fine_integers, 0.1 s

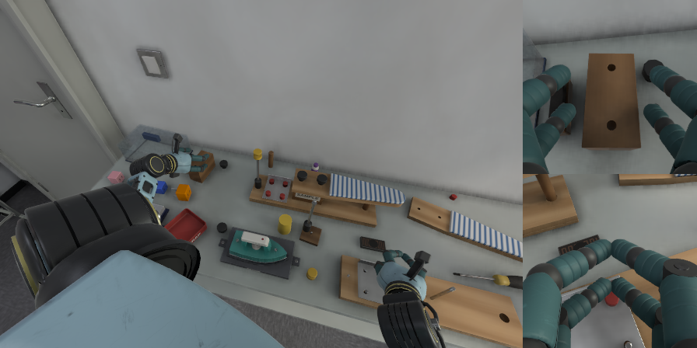R 486 -48 910, 81 12 -58, 15 -99 1, 0, tips 19 -5 131, 19 8 131, -19 8 130, -19 -6 130. L 375 625 891, 77 28 -57, 35 -94 1, 61, tips 19 39 131, 19 -39 131, -19 -39 131, -19 39 131. Base. Head 43 49. Camera 109 55 1472, 48 45 -75, 68 -73 0
48638,-4836,91040,-27226,-2133,-14143,0,1857,-531,13064,1857,782,13060,-1857,829,12995,-1857,-573,12968,37537,62494,89132,-26137,-4713,-13593,6141,1857,3899,13071,1857,-3862,13083,-1857,-3858,13082,-1857,3867,13097,0,0,0,7509,8510

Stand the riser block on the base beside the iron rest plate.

48637,-4845,91032,-27223,-2130,-14143,14,1857,-251,12925,1857,377,12872,-1857,628,12922,-1857,-410,12883,38191,62582,87619,-26051,-4623,-13572,6487,1857,4072,13071,1857,-4045,13083,-1857,-4041,13082,-1857,4053,13098,-26,9,2,7480,8512
